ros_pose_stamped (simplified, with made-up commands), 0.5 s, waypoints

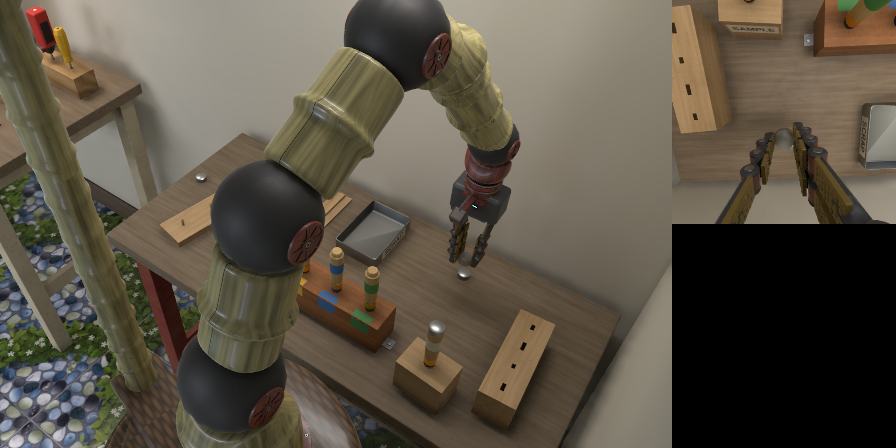R 595 74 966, 1 0 -100, -25 97 0, 25. Camera -124 -368 1871, 46 53 -72, 76 -65 1
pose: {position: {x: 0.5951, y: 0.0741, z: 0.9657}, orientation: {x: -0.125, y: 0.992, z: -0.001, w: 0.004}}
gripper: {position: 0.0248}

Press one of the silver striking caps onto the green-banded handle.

pose: {position: {x: 0.4445, y: 0.1296, z: 1.0440}, orientation: {x: -0.125, y: 0.992, z: 0.001, w: -0.003}}
gripper: {position: 0.0004}
